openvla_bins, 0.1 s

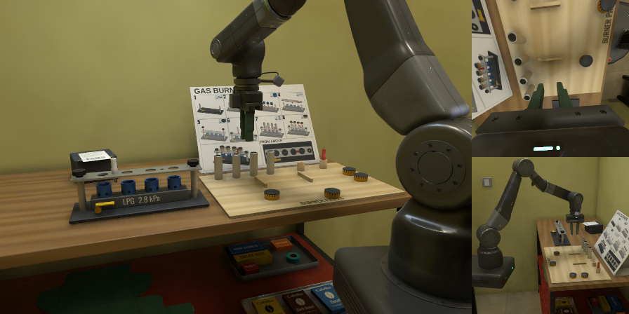R 30 -57 969, 1 97 24, 31 22 -92, 26. Base. Camera 325, -1 -97 -24

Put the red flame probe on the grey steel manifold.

144 125 138 128 128 128 60 128 128 128
